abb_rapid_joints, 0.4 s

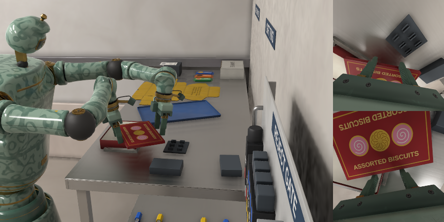R joints 103 15 -84 109 117 -113 107, 471 9 67, 15 7 -99, 39 -92 -1, 60. L joints 109 9 -91 54 -117 115 30, 628 68 74, -14 -7 -99, 39 -92 1, 60. Torso joints 182. Base. Camera 763 -1263 651, -7 93 -35, 100 7 -3
T_ROB_R: MoveAbsJ [103.1,14.9,-84.3,108.7,116.9,-112.6,106.9], vmax, fine, tool0;
T_ROB_R: g_MoveTo 60.1;
T_ROB_L: MoveAbsJ [109.0,9.1,-91.3,53.8,-117.1,115.4,29.6], vmax, fine, tool0;
T_ROB_L: g_MoveTo 60.1;
Set_torso [182.3];
Set_base [0.0,0.0,0.0];

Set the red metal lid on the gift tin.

T_ROB_R: MoveAbsJ [103.0,15.0,-84.1,108.6,116.3,-112.5,106.7], vmax, fine, tool0;
T_ROB_L: MoveAbsJ [108.8,9.1,-91.2,53.9,-116.7,115.9,29.6], vmax, fine, tool0;
Set_base [-10.4,10.2,2.7];
